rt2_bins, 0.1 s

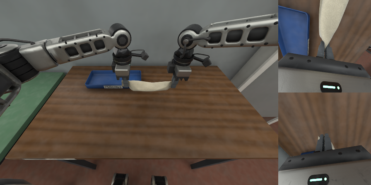R 469 -138 974, 0 0 -100, -100 -4 0, 4. L 462 83 975, 0 0 -100, -100 -4 0, 4. Base. Head 3 49. Camera 118 4 1309, 66 3 -75, 5 -100 0

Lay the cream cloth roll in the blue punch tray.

0 128 128 128 128 128 128 253 128 128 128 128 128 128 249 128 128 128 128 128
